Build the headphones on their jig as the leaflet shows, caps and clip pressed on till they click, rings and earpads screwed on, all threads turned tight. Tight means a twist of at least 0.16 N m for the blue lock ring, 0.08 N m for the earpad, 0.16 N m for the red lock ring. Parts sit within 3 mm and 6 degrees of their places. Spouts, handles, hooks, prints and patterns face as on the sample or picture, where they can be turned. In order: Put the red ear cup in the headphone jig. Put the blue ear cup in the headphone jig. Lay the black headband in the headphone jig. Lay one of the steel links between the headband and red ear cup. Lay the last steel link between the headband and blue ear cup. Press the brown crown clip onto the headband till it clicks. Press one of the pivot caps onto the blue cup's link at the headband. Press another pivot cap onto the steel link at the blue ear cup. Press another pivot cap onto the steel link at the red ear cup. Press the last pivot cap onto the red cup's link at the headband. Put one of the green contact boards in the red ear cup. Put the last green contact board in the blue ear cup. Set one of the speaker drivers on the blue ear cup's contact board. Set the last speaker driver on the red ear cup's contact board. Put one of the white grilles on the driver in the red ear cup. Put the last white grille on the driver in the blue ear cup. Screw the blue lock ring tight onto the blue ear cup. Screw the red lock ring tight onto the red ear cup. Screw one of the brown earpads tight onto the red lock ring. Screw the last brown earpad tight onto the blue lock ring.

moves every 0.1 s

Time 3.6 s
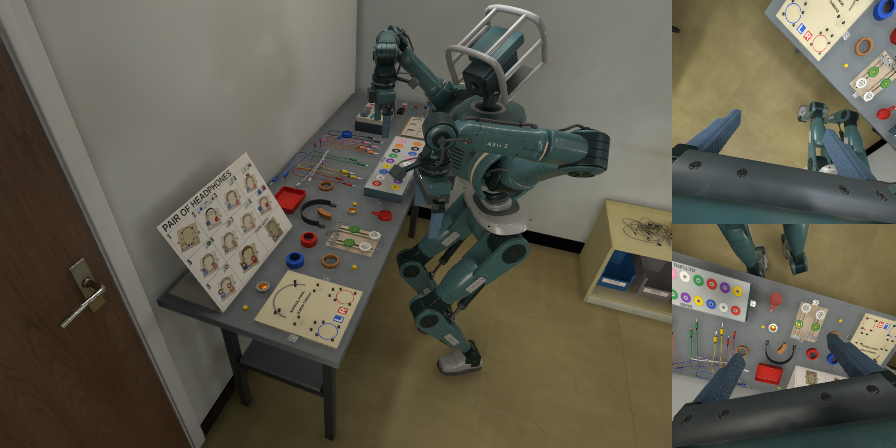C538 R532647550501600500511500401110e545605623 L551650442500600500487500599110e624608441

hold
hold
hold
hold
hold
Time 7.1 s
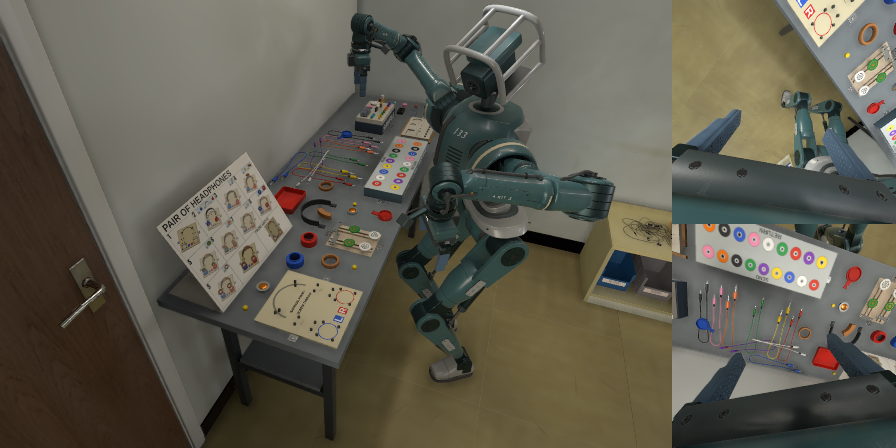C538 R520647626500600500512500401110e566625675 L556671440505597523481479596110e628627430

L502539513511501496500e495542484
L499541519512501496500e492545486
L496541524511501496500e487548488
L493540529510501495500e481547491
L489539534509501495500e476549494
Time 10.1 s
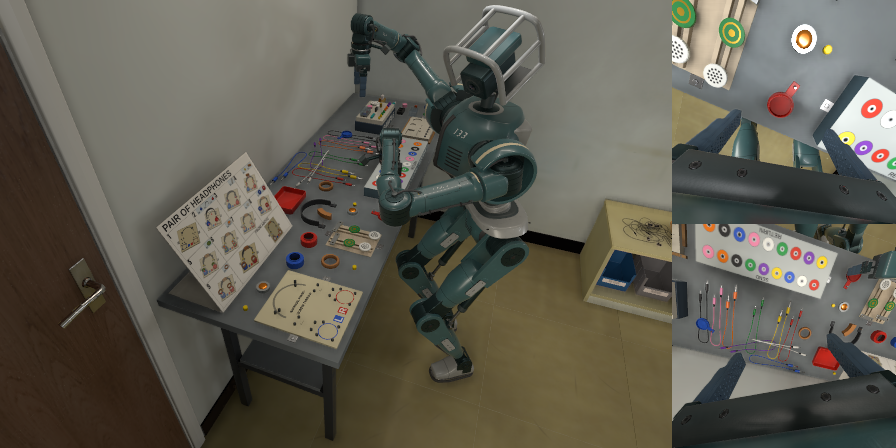C538 R520647626500600500512500401110e566626675 L543714557500600500513500599110e539672484

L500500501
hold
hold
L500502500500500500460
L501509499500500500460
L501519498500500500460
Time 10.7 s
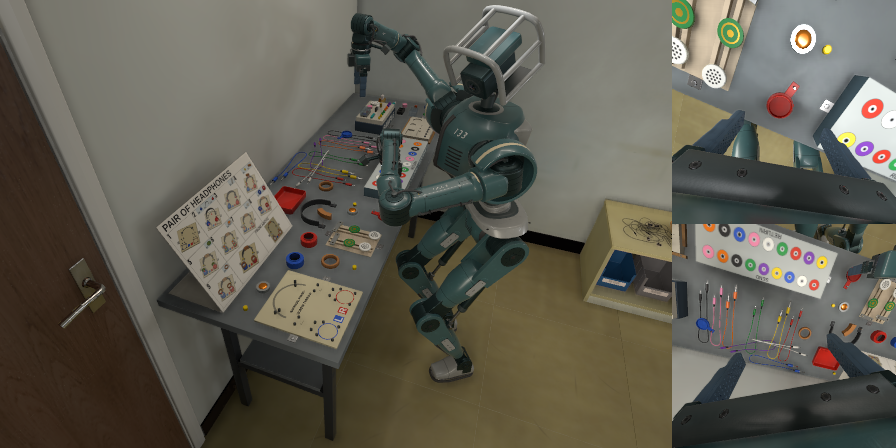C538 R520647626500600500512500401110e566626675 L543715557500600500513500599097e540673484

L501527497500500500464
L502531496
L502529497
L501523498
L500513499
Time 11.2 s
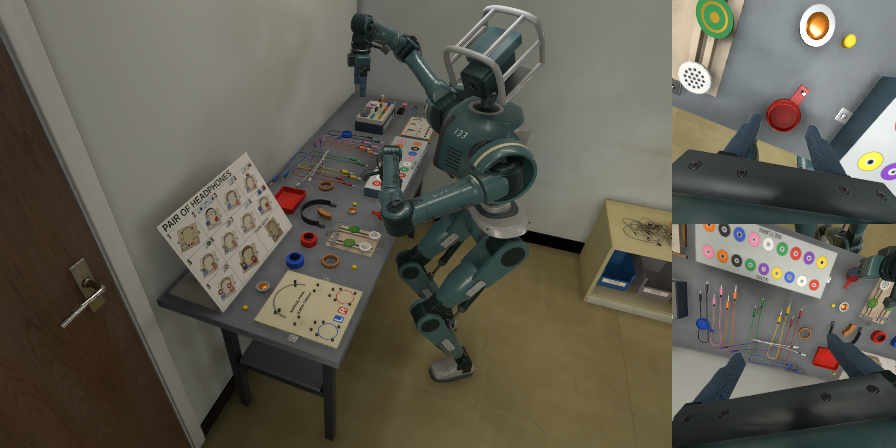C538 R520647626500600500512500401110e566626675 L543729556500600500513500599061e542680482

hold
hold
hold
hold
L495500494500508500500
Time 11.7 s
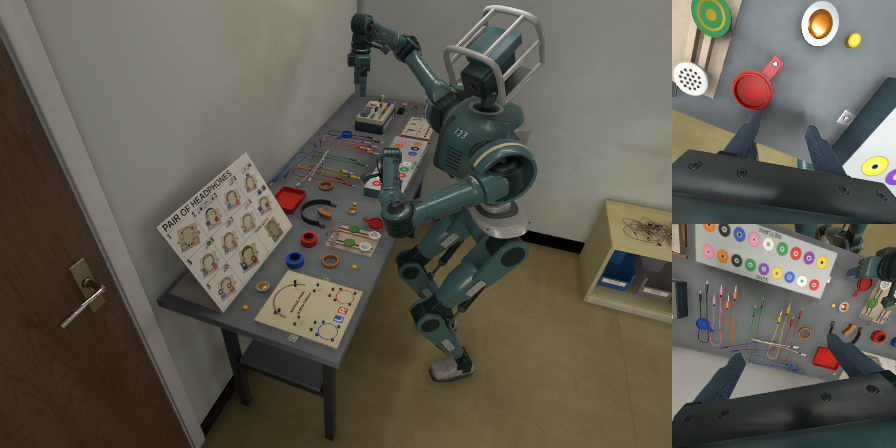C538 R520647626500600500512500401110e566626675 L543730556500600500513500599061e542681481

L490499487500517500500
L484499481500525500500
L482499479500529500500
L483499480500527501500
L487499484500521501500
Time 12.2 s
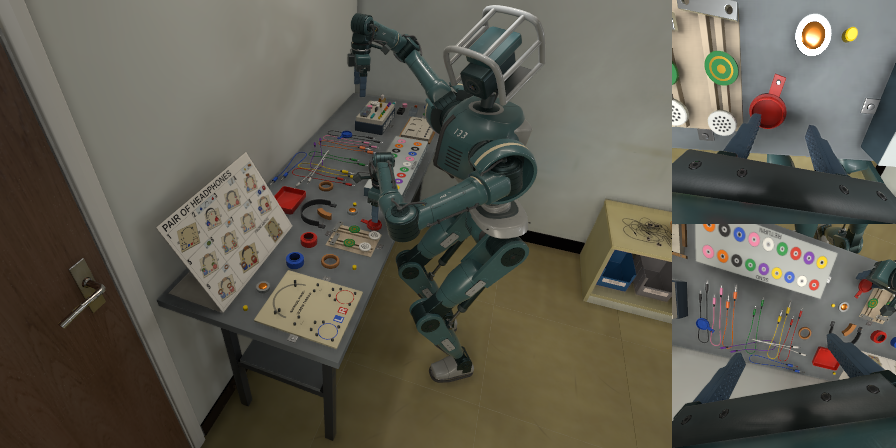C538 R520647626500600500512500401110e566626675 L536730547500600500552500586061e544677473

L493499491500512500500
L497500497
L499500500500501500500
L500500500
hold
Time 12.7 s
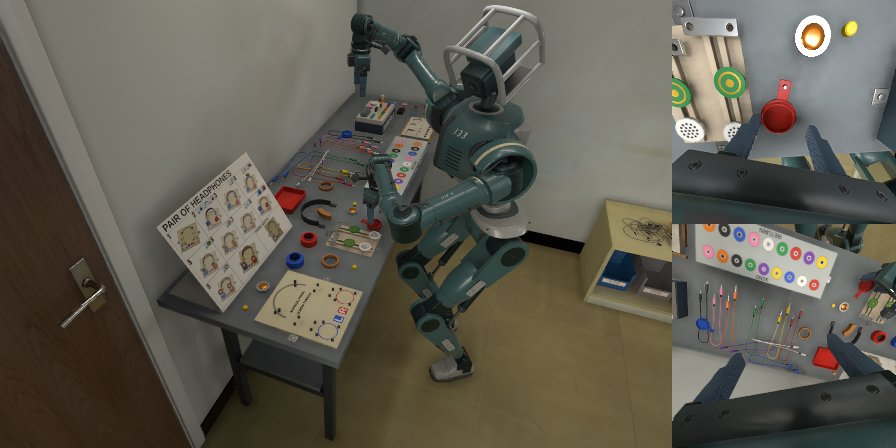C538 R520647626500600500512500401110e566626675 L534730544500600501561499579061e545676471

hold
hold
L497504497
L495508494
L496513495
L499514499
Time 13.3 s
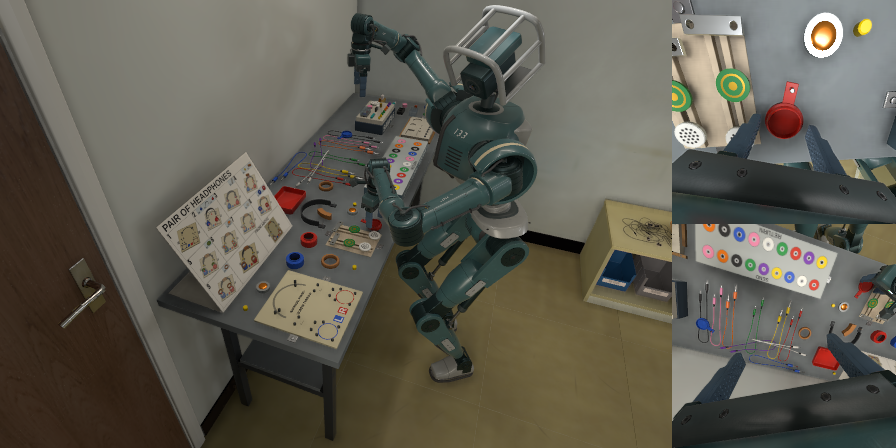C538 R520647626500600500512500401110e566626675 L533733543501600501561499579061e545677469

L500510500
Le500499501
L500500500
L500499501500500500480
hold
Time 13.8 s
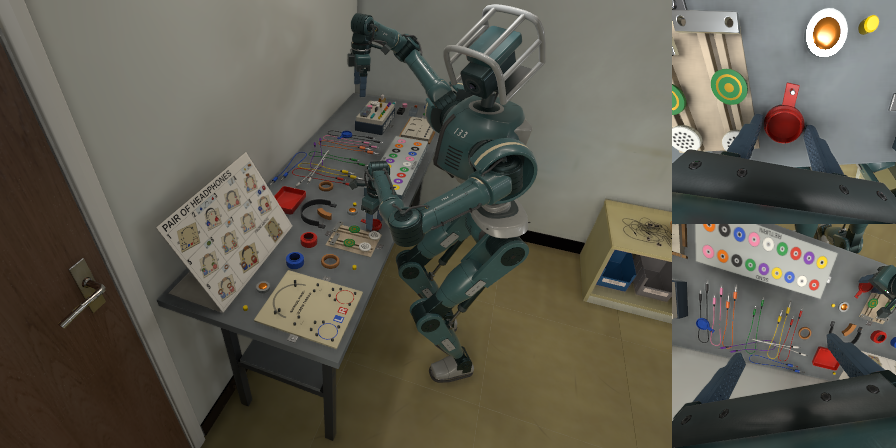C538 R520647626500600500512500401110e566625676 L533735543500600500561499579052e546678469

L500500500
hold
L500498500
L500488500
L500476500500500500493
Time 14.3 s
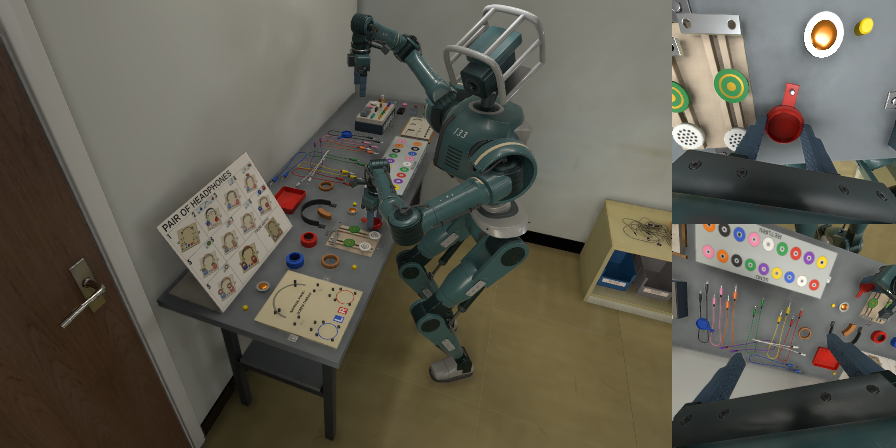C538 R520647626500600500512500401110e566625676 L533732543501600501561499579046e545677469

L500471500
L500473500
L500483500
hold
hold
hold
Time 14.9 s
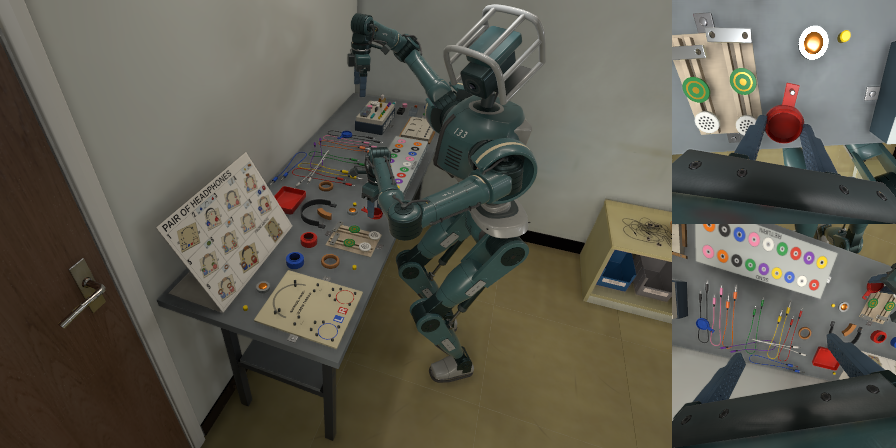C538 R520647626500600500512500401110e566625676 L533723543500600500561499579046e544672469

R500500500500501500500
R497502501499502500500
R492505503497506500500
R487509506495510499500e497510503
R482514508494514499500e495515504
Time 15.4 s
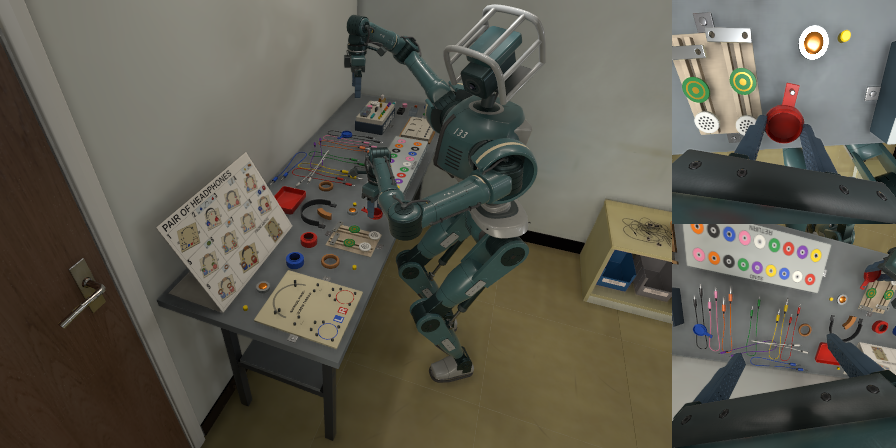C538 R516650628501600495501495400110e565627676 L533723543500600500561499579046e544672469

R477518512493518499500e495518505
R473523517492523498500e495522506
R471529523492527497500e498525508
R470535529492531497500e499526508
R472539535493534496500e503527509
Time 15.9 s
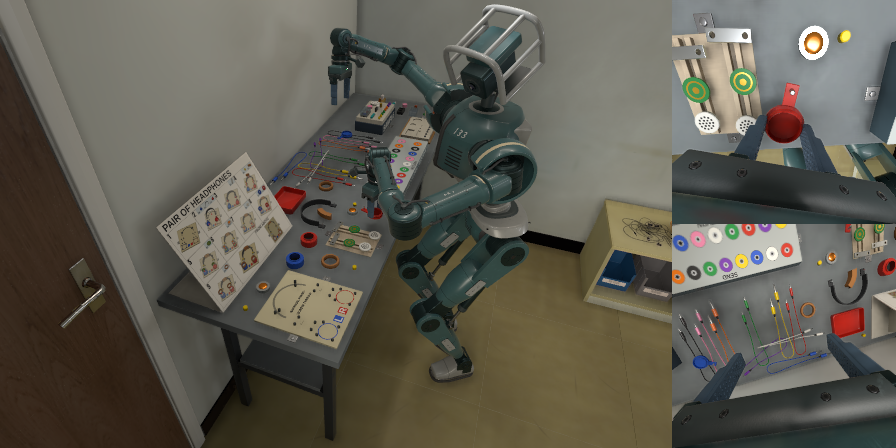C538 R502665639500598482455483412110e564639680 L533723543500600500561499579046e544672469

R475544543494537495500e505527509
R479548550496539495500e510527510
R485550556498539494500e511524509
R492551561500539494500e514522509
R500551565502539494500e517519509
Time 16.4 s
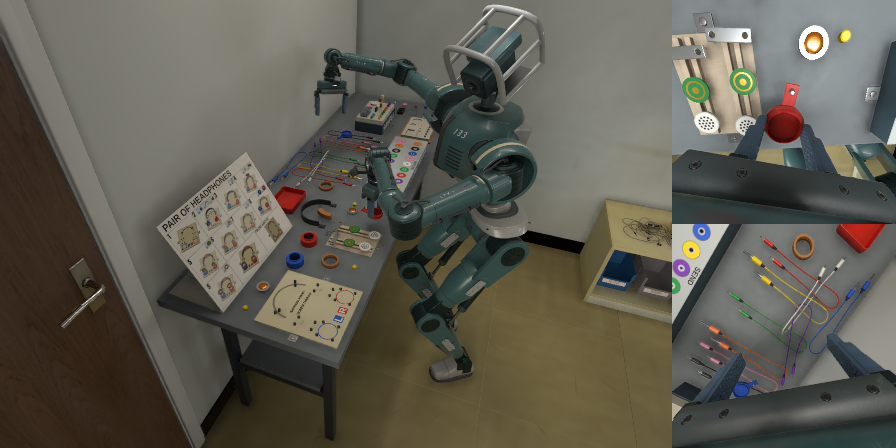C538 R494690668496598479408488463110e568652684 L533723543500600500561499579046e544672469

R508548566504538494500e518515509
R515543566506535494500e518511508
R519537562507532494500e517508507
R522531557507528495500e516506505
R523525551507524496500e514504504
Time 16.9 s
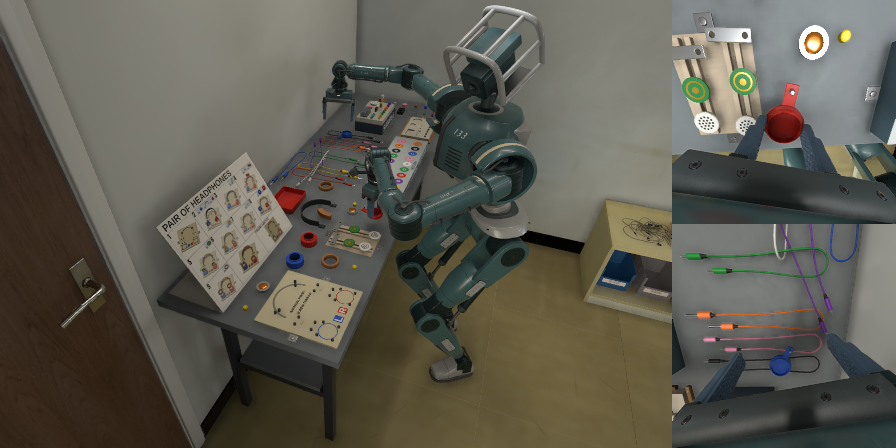C538 R503710700497600492402499520110e577658688 L533723543501600500561499579046e544672469

R521518542507519497500e512502503
R518513532506515497500e509501502
R513508521504510498500e506501501
R507504511502505499500 Le500497499
hold
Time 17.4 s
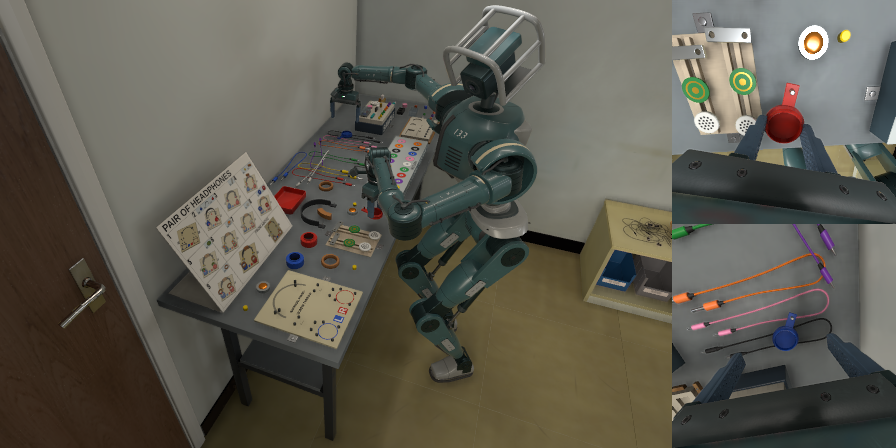C538 R510715713500600500408500539110e581658689 L533723543500600500561499579046e544672469

hold
hold
hold
R501509502500500500460
R502519505500500500460
R504527508500500500460
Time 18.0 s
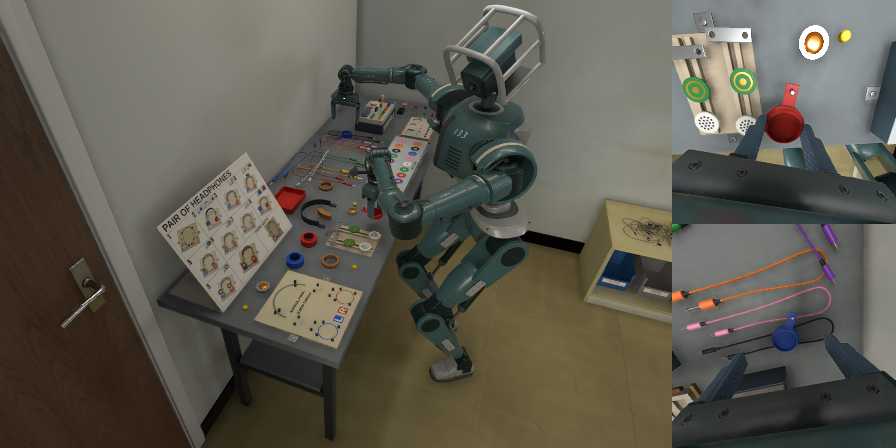C538 R510719713500600500408500539099e581658689 L533723543500600500561499579046e544672469

R504530509500500500462
R504527508
R503521506
R502512504
hold
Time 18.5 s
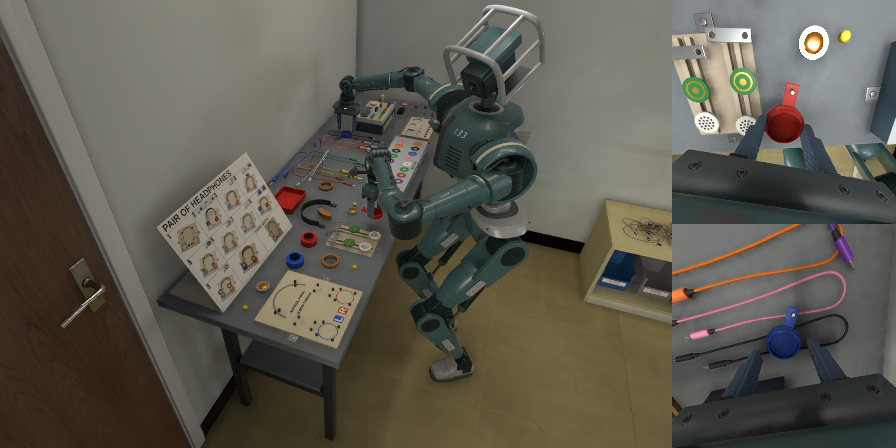C538 R512731717500600500408500539061e579660688 L533723543500600500561499579046e544672469

hold
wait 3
R501500500
hold
hold
hold
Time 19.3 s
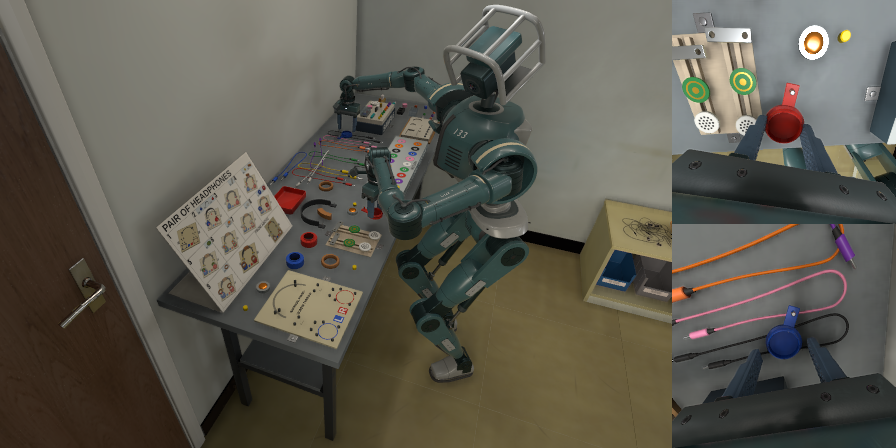C538 R512731717500600500408500539061e580660688 L533723543500600500561499579046e544672469

R500503500500501500500 L497500509500498500500
R500506500500502500500 L494499518500497500500
R500511500 L492499522500497500500
R500513500 L493499520500497501500
R500509499 L496499512
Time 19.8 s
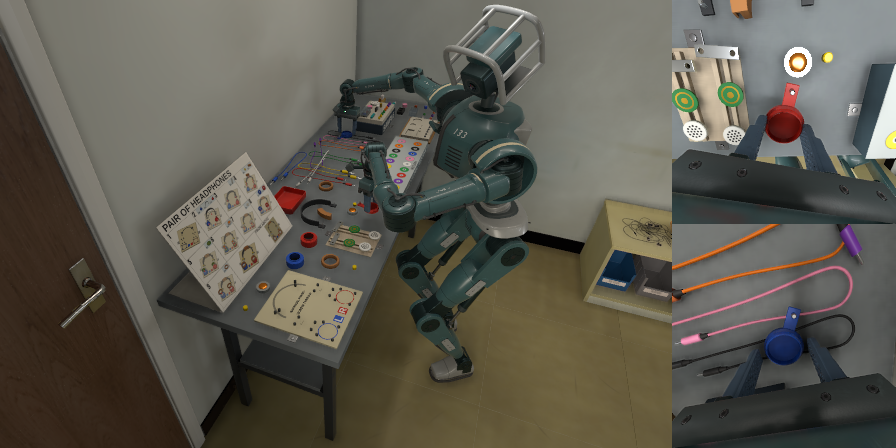C538 R513735717500600500409500541061e579660688 L530723552500600500557500582046e541672477

L498500505500499500500
L500500500
R499499500500500500479
hold
R500500500
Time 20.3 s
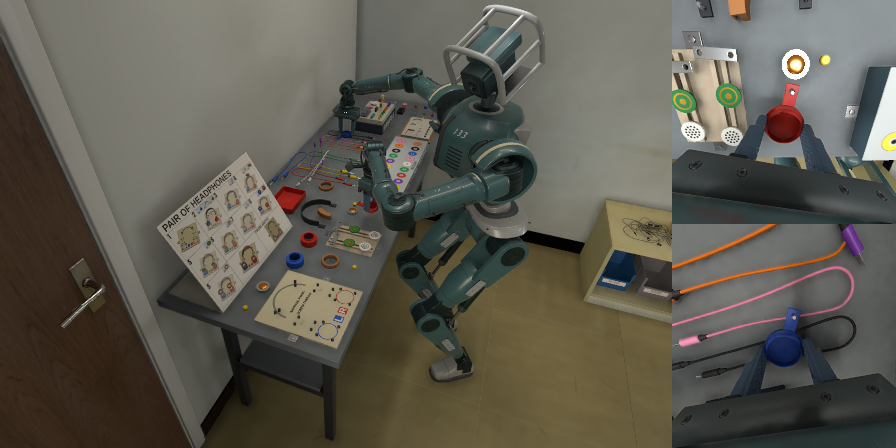C538 R512735717500600500409500541046e579661688 L530723552500600500557500582046e541672478

hold
hold
hold
R500500500500500500493
R500500500500500500504
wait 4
R500499500
R499490499
R498480497
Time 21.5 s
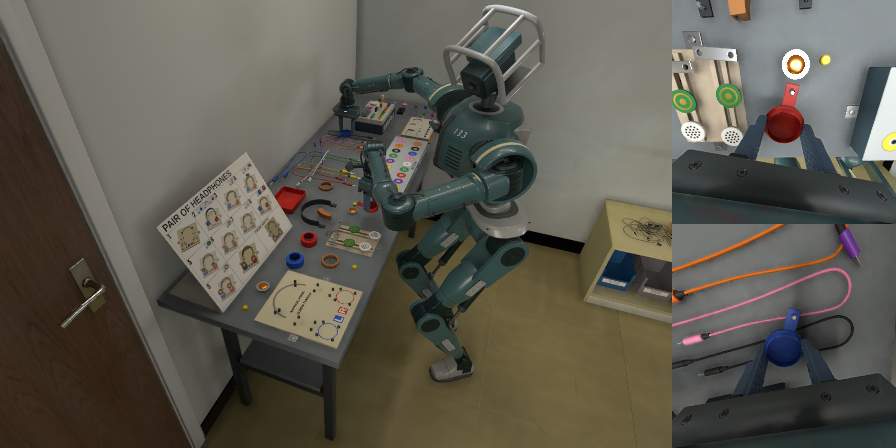C538 R512733717500600500409500541046e579660688 L530723552500600500557500582046e541672478

R497473492
R495470488
R494473486
R495479488
R497489493
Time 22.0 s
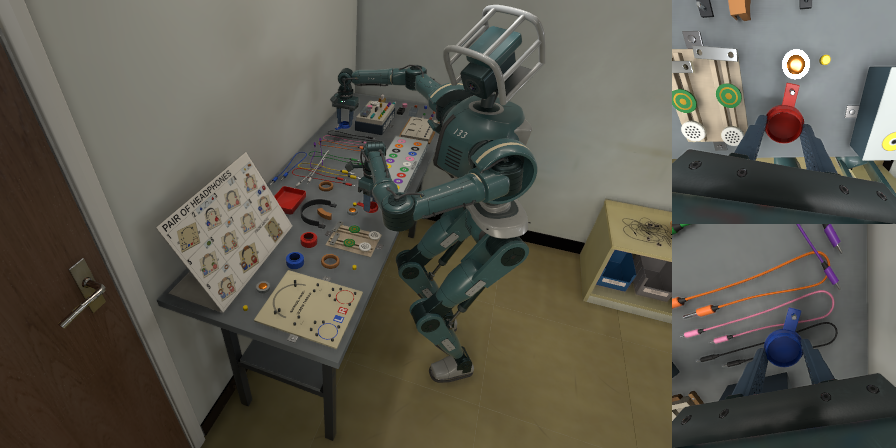C538 R510720711500600500409500541046e581659689 L530723552500600500557500582046e541672478

hold
hold
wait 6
B501503500
B503507501
R499500499 B505511502
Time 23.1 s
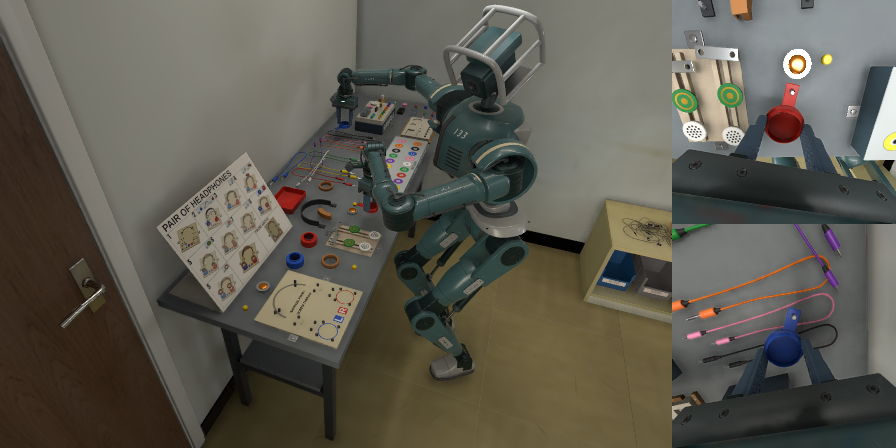C538 R509720710500600500409500541046e580658687 L529723551500600500557500582046e541672477

B507514502
B509517502
B511520503
B512523504
B514526504
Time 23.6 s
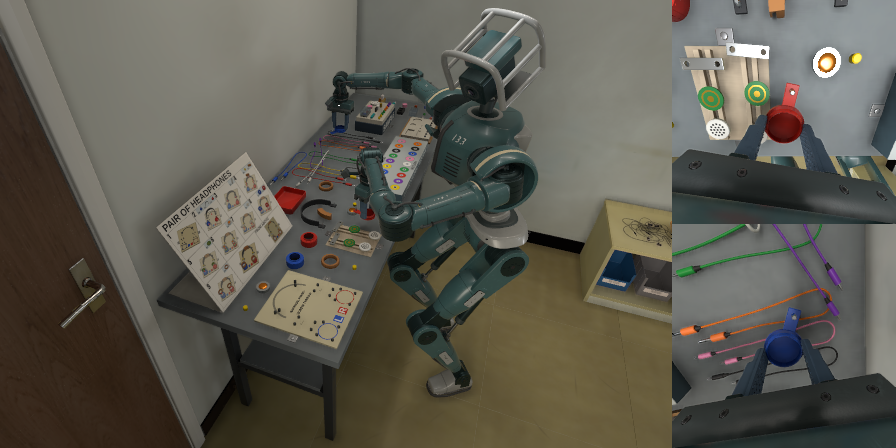C538 R504720698500600500408500540046e575658677 L526723540500600500556500583046e538672466

B515529504
B516531505
B517533505
B519535506
B520537506
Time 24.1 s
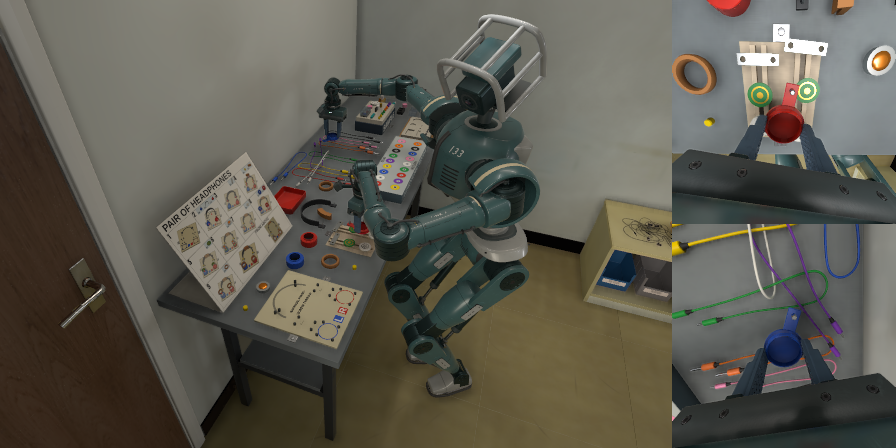C538 R495720679500600500408500538046e567658659 L520723521500600500554500584046e533672447

B520539506
B520540506
L500500500 B521540506
B521541506
R500500500 B521541506
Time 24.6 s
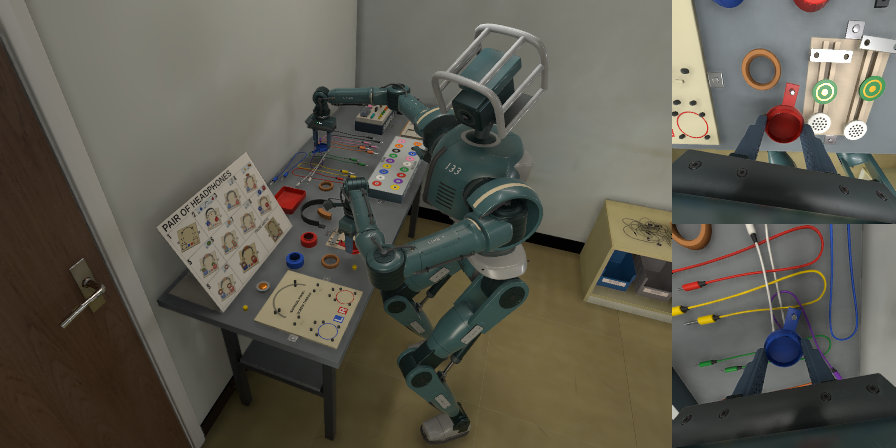C538 R484720654500600500407500536046e556658636 L512723496500600500552500585046e527672423

B521541506
B521540506
B521539506
B520538506
B519537506
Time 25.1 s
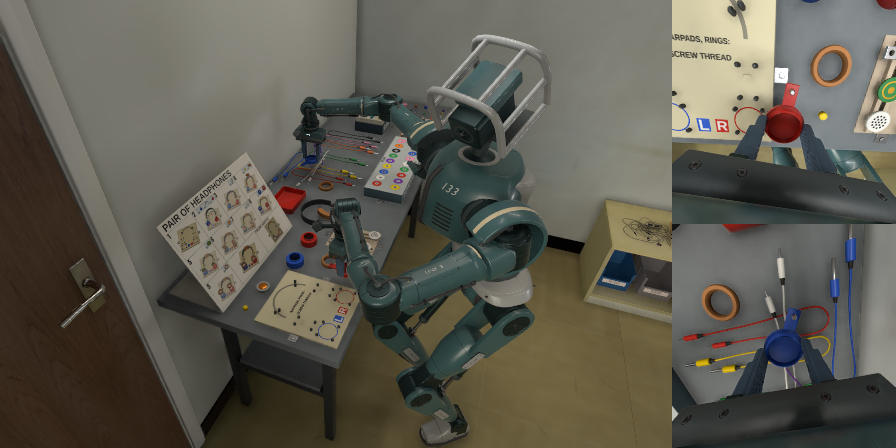C538 R474720629500600500406500534046e547658612 L506723472500600500550500586046e522672399

B518535505
B517533505
B516531505
B515529505
B514526504
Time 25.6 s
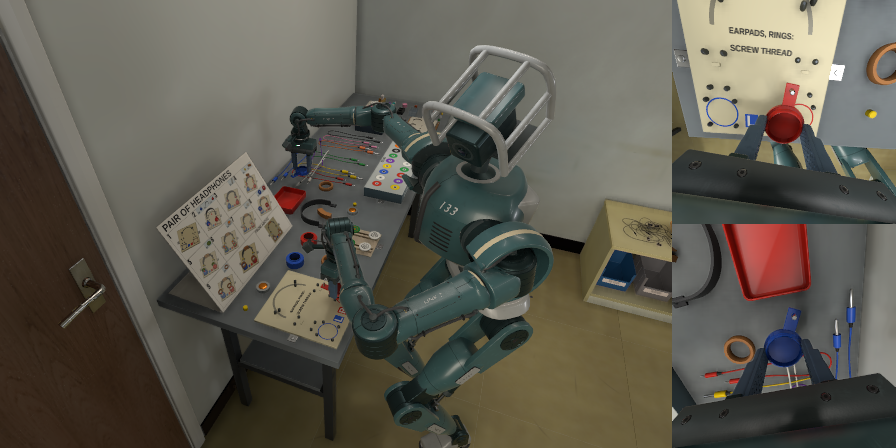C538 R466720608500600500405500532046e539658593 L501723452500600500549500587046e519672380

B512523503
B511520503
B509516503
B507513502
B505510501
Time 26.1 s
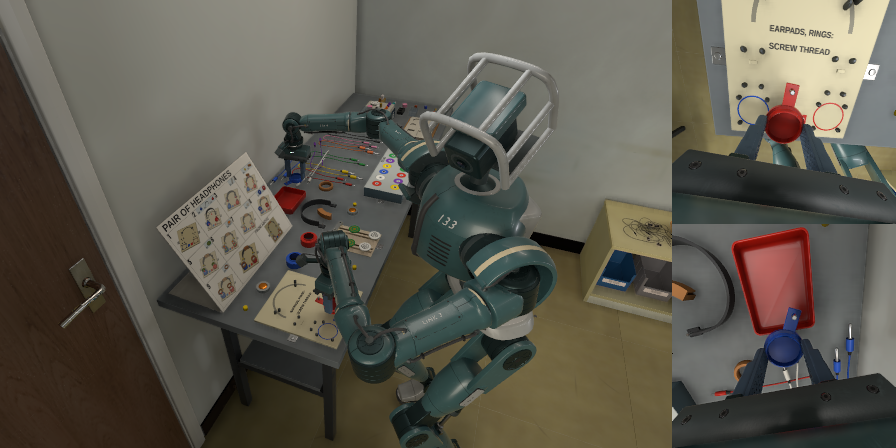C538 R462720596500600500405500531046e535658581 L498723440500600500548500588046e517672368

B503506501
hold
hold
hold
hold
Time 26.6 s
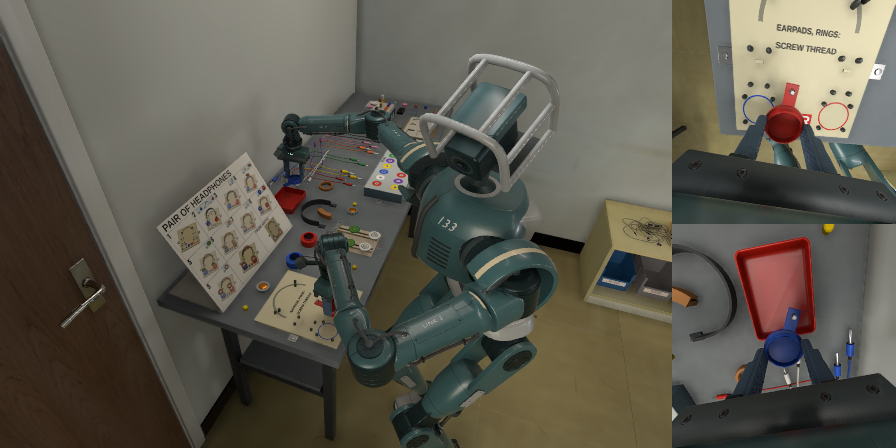C538 R461720594500600500405500531046e534658580 L497723438500600500548500588046e516672366

hold
L505501510500498500500
L510502522500496500500
L514504531500495500500
L516504535500494500500
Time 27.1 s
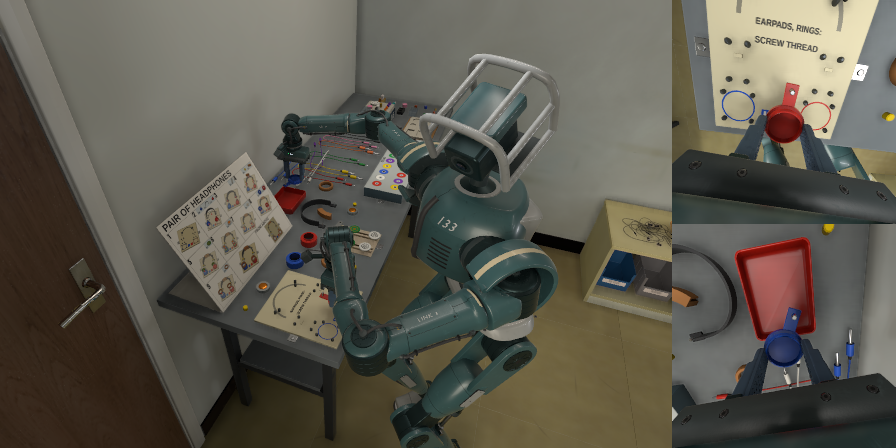C538 R461720594500600500405500531046e534658580 L501724448500600500543500590046e514673373

L515504532501494500500
L512503526501495500500
L507502514
L503500505500499500500
hold
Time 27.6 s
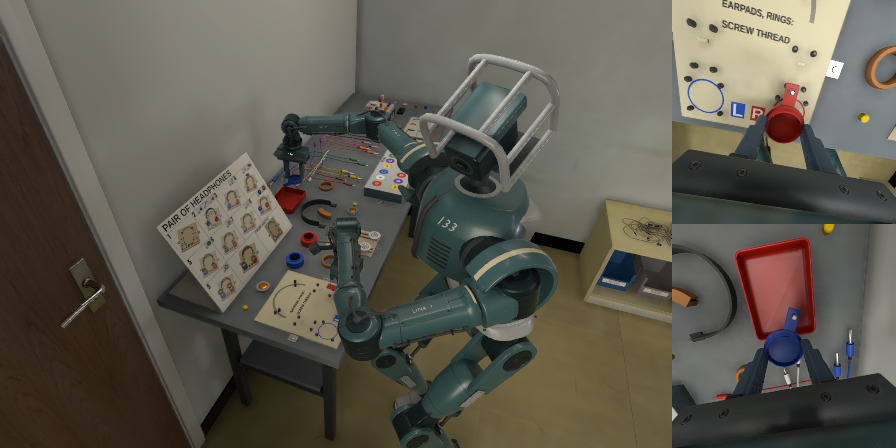C538 R461720594500600500405500531046e534658580 L506725456500600500537500593046e512675383

hold
L500503502
L500506504499501500500
L501507505
L501507504
L500509502
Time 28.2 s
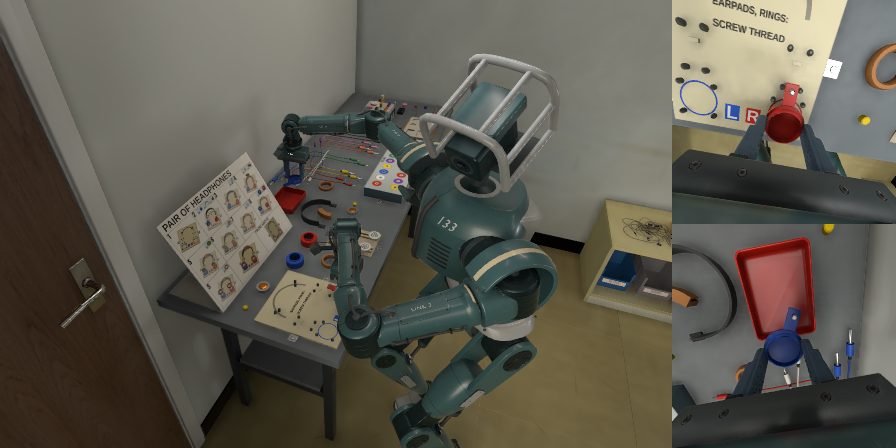C538 R461720594500600500405500531046e534658580 L506728458500600499538501593046e512676385

L500512501
L500513500
L500512500
L500507500
hold
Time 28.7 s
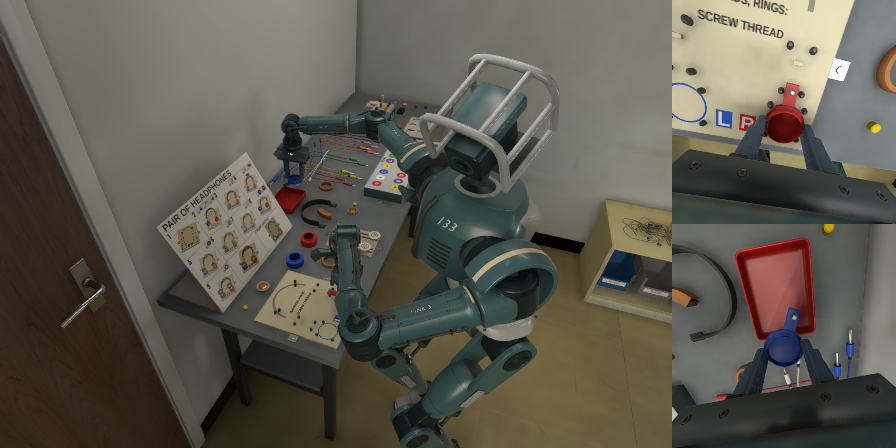C538 R461720594500600500405500531046e534658580 L506733458500600499538501593046e513679385

hold
R505500486500503500500 L500500499500500500511
R509501471500506500500
R515501455500509500500
R518502445500511500500
